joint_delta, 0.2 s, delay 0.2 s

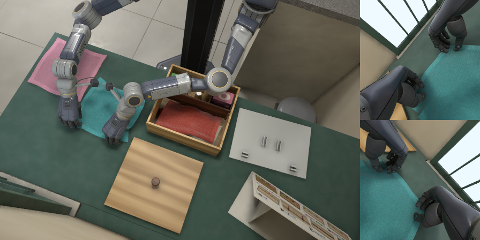R joints 54 61 -67 73 60 -64 -7, 610 -317 17, 0 0 -100, 96 28 0, 13, tips 15 33 124, 22 61 125, 4 61 125, -12 61 122, -27 63 109. L joints -13 76 -80 44 50 -57 41, 613 -160 17, 0 0 -100, -92 40 0, 11, tips 15 -34 124, 20 -59 126, 4 -61 125, -13 -61 122, -27 -63 110. Torso joints 502. Base. Camera 896 139 1130, -36 -6 -93, -32 94 7

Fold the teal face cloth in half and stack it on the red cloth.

R475513513446515512472501t499501500i500502501m500502502r500500500l500500500 L448509524383528536434504t500500500i501495500m499497501r500500500l500500500 B500500500
